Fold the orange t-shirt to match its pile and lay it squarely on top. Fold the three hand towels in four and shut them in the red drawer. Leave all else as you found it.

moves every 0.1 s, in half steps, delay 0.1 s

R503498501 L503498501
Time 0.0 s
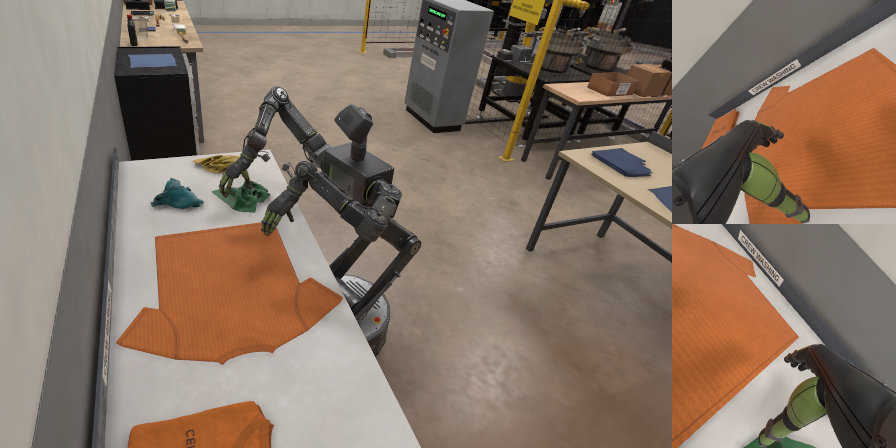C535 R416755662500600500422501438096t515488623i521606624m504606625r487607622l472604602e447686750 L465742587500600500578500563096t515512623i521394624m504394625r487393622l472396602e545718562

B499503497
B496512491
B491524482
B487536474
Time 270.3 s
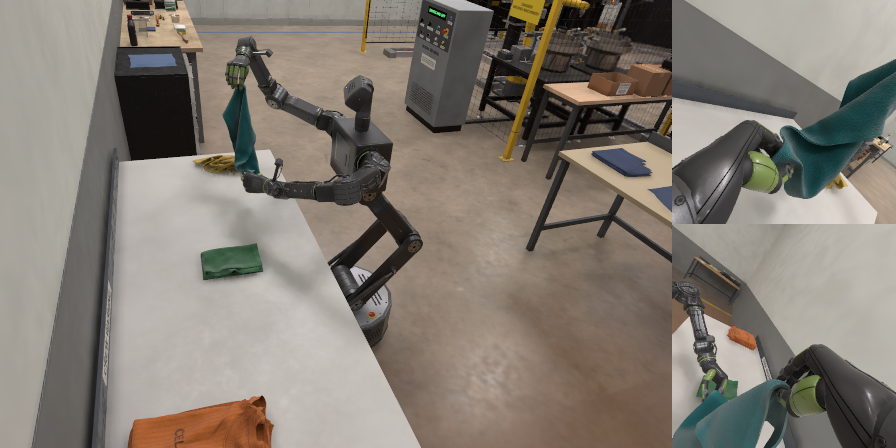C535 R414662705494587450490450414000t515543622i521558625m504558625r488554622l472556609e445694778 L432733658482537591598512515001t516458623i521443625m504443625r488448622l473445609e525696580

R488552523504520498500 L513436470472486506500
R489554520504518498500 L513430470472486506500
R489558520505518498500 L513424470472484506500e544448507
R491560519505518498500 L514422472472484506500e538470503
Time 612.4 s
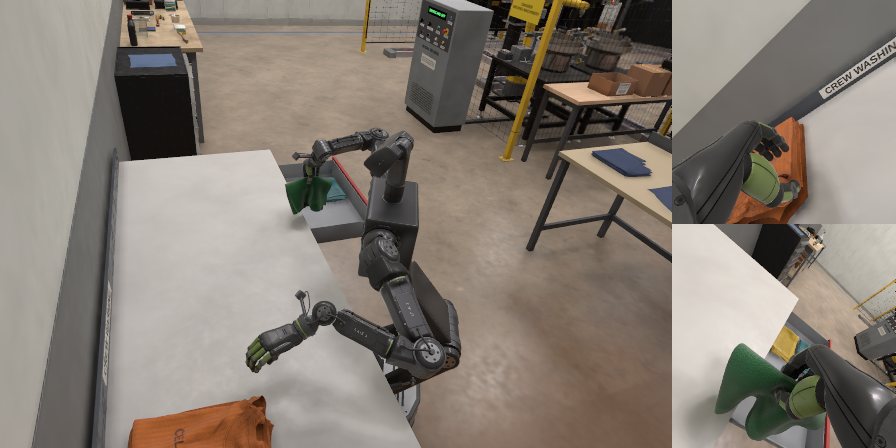C535 R490750682501600497466503594008t516542621i521565626m504565625r487560622l472561609e561707704 L467760452462591481581542540043t515482624i521424625m504424625r488424621l472421609e577743448

R557504551
R554504548
R551504547500500500500e565560480
R546508541e551556477
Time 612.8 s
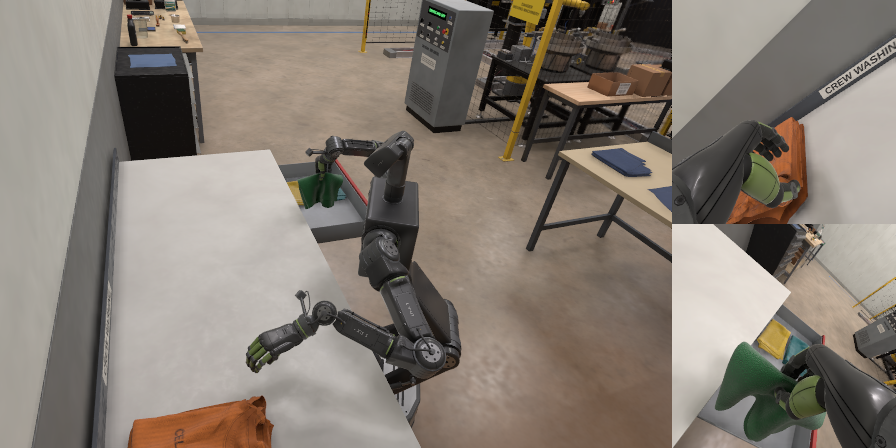C535 R503751694501600496466504594008t516542621i521565626m504565625r487560622l472561609e579720702 L467760452462591481581542540043t515482624i521424625m504424625r488424621l472421609e577743448

R542508536497500499500e549542478
R538508531e548520479
R532512528497500497500e542510481
R528526523494500496500m500496499e540504482
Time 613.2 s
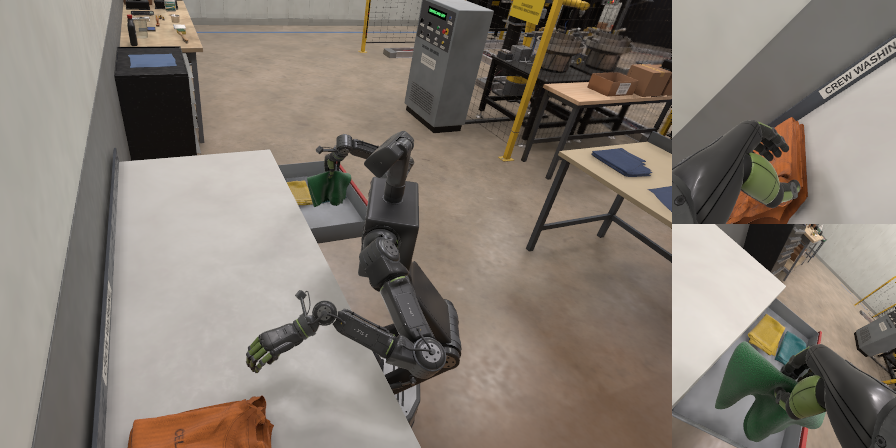C535 R512753702501600495466505594008t516542621i521565626m504565625r487560622l472561609e590730698 L467760452462591481581542540043t515482624i521424625m504424625r488424621l472421609e577743448

R527546517491500495500e541510480
R525566511489500496500e538518477
R519576509489500496500e532520477
R512578508489500496500
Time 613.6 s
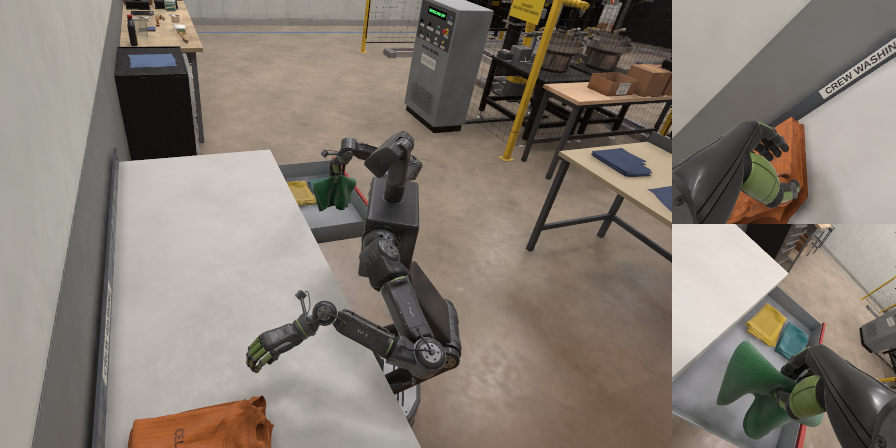C535 R519762706504599488466512593008t516541622i521564626m504565625r487560622l472561609e599732693 L467760452462591481581542540043t515482624i521424625m504424625r488424621l472421609e576743448

R502574505489500496500
R499572503489502496500
R497568503490500498500i500487496e501506497
R497556503493500499500
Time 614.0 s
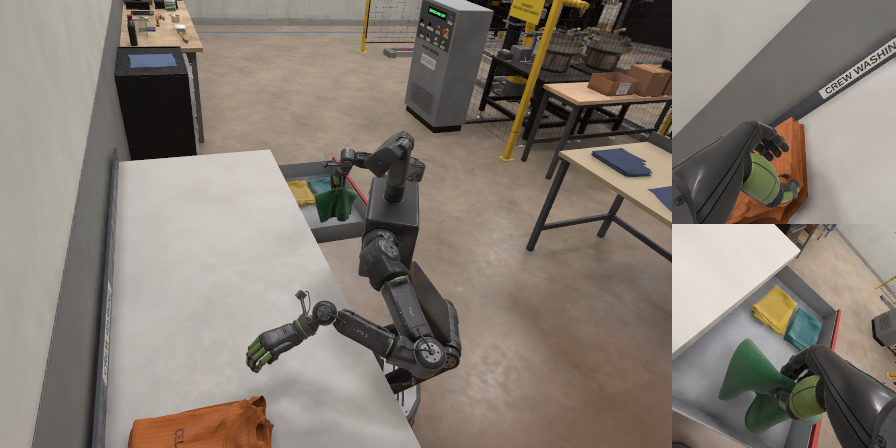C535 R520777707507598481467520592009t516541622i521564626m504565625r487560622l472561609e602733691 L467760452462591481581542540043t515482624i521424625m504424625r488424621l472421609e576743448

R496538502496500500500t500512495
R498520501497500499500l500499500
hold
hold
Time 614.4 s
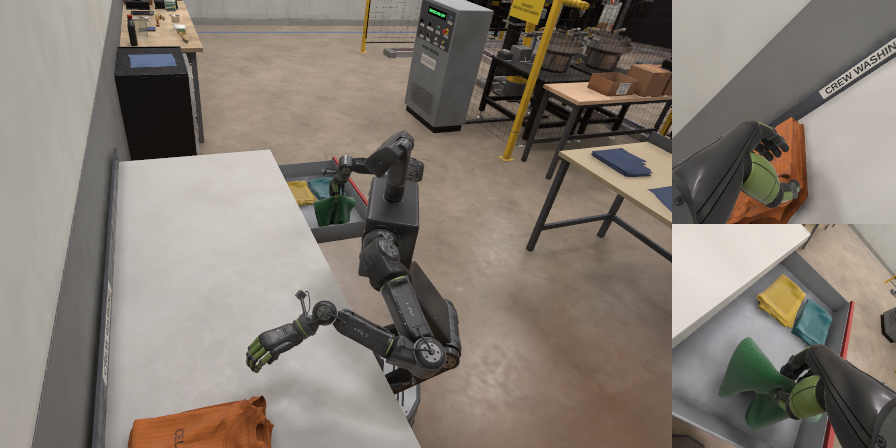C535 R520788707509597476467525591009t517540622i522564626m504564625r487560622l472561609e601733691 L467760452462591481581542540043t515482624i521424625m504424625r488424621l472421609e576743448

hold
hold
R497498499
R495498498
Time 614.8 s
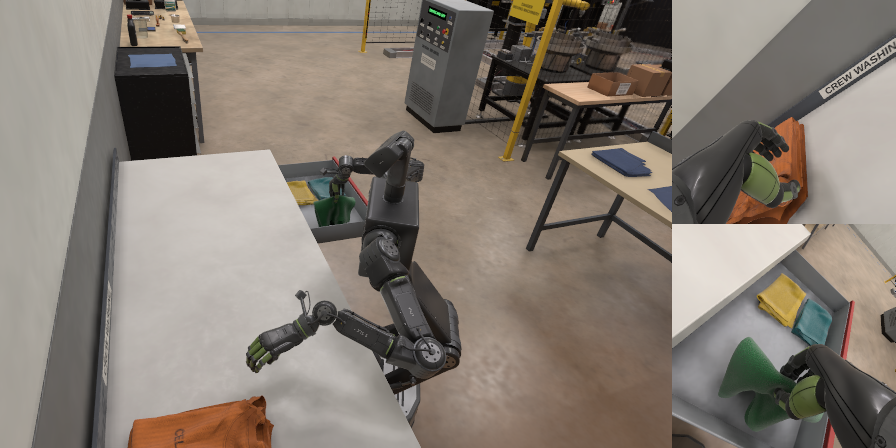C535 R520788707509597476467526591009t517540622i522564626m504564625r487560622l472560609e601733691 L467760452462591481581542540043t515482624i521424625m504424625r488424621l472421609e576743448

hold
hold
hold
hold
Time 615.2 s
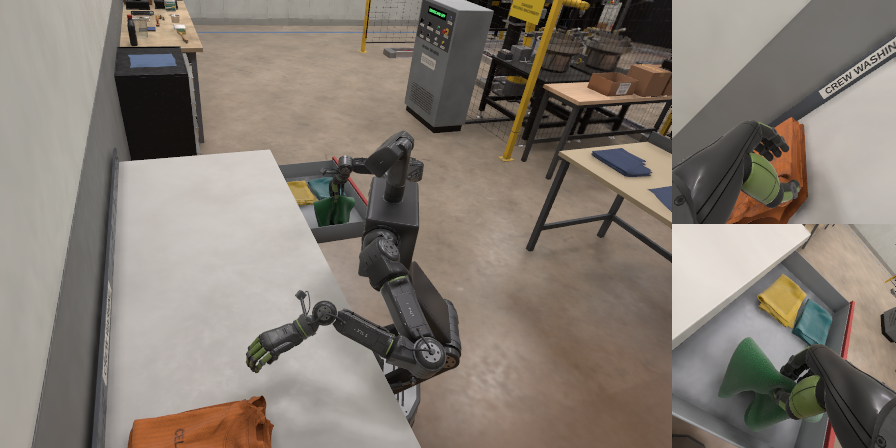C535 R520788707509597476467526591009t517540622i522564626m504564625r487560622l472560609e601733692 L467760452462591481581542540043t515482624i521424625m504424625r488424621l472421609e576743448

hold
hold
R497502508496500500500
R492506517493500499500
R489510525490500498500
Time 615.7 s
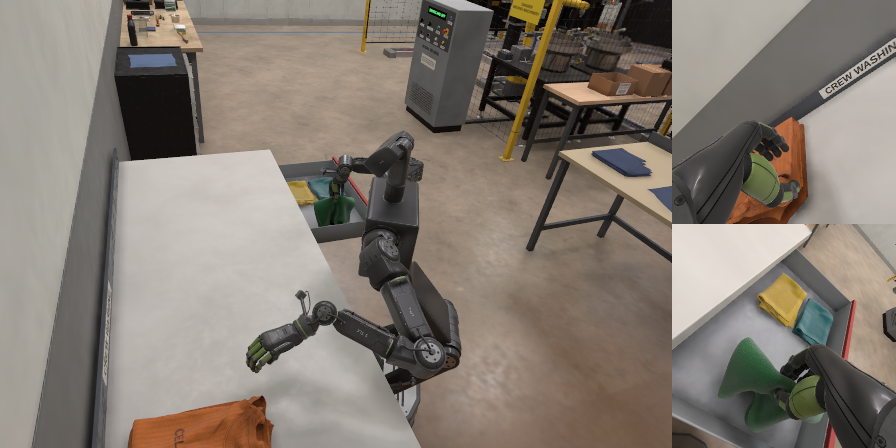C535 R520789708509596474467528590009t517540622i522563626m504564625r487560622l472560609e601733692 L467760452462591481581542540043t515482624i521424625m504424625r488424621l472421609e576743448

R487514530489500496500
R487516534489500496500m500496499r500499500
R487518534489500496500
R488520532489500496500
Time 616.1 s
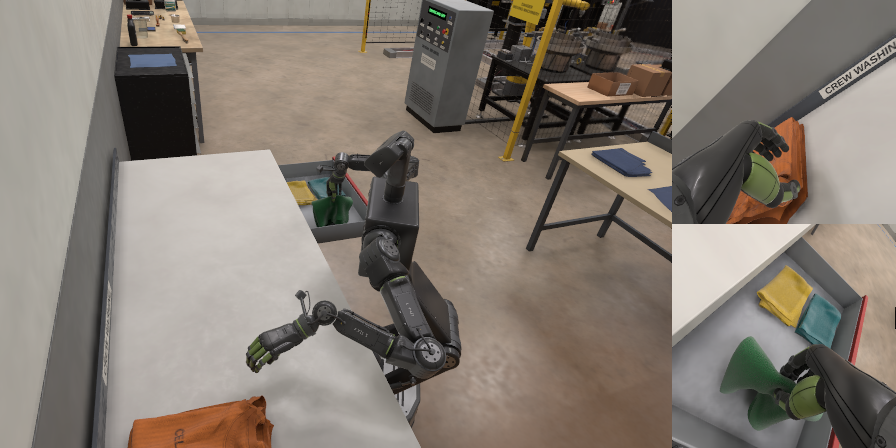C535 R517792714512593467468536588009t517540622i522563625m504564625r487560622l472560609e596731695 L467760452462591481581542540043t515482624i521424625m504424625r488424621l472421609e576743448

R487518530492500497500e469474518
R487520530492500497500t500514495e469468518
R487522530492500497500e466468517
R489524529492500497500e463470516
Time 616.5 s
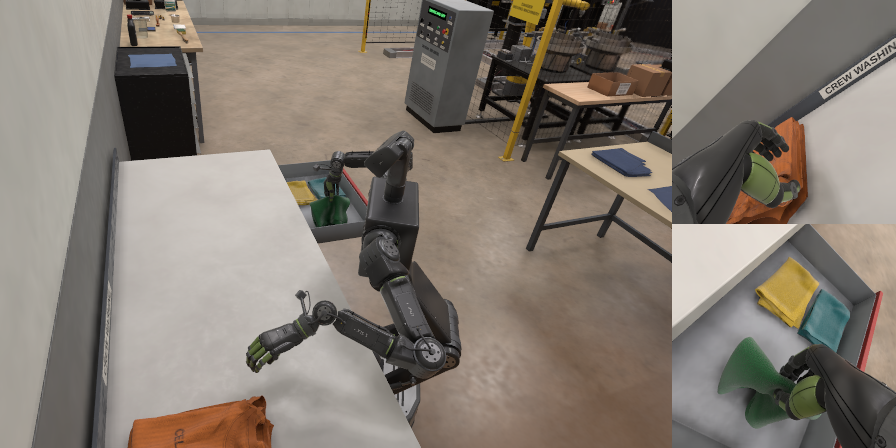C535 R515797721515590460469543585009t517539623i522563625m504563624r487559622l472560609e589725699 L467760452462591481581542540043t515482624i521424625m504424625r488424621l472421609e577743448

R489522529493500499500r500499499e463472514
R489522529496500500500e462478512
R490524526497500499500i499488496l500499500e462478512
R491526524497500499500r500499500
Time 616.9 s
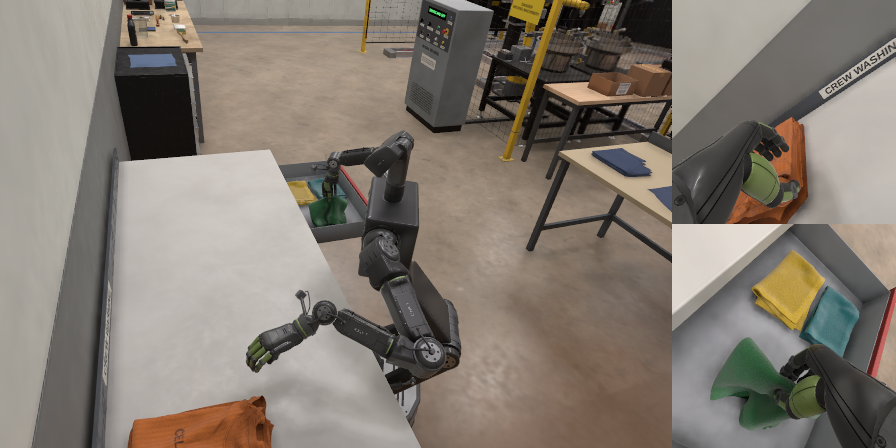C535 R513802727516588456470547583009t517539623i522563625m504563625r487559621l472560609e580720702 L467760452462591481581542540043t515482624i521424625m504424625r488424621l472421609e577743448

R490528522497500499500
R489528525
R491528524499500498500
R491528519
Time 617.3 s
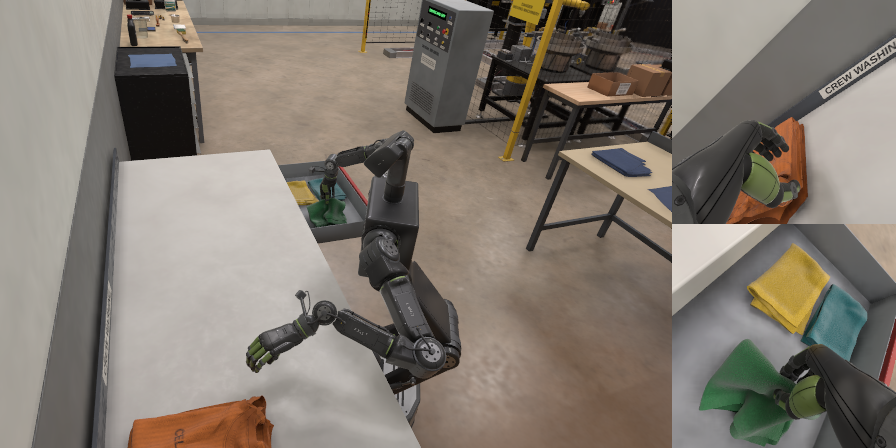C535 R511809732517587454470549582009t516539623i521563625m504563624r487559622l472559609e571717703 L467760452462591481581542540043t515482624i521424625m504424625r488424621l472421609e577743448

R492530517e465506500
R494530516503500501500e472512501 Le500504500
R494530516e473514499
R496532515505500502500e477514497
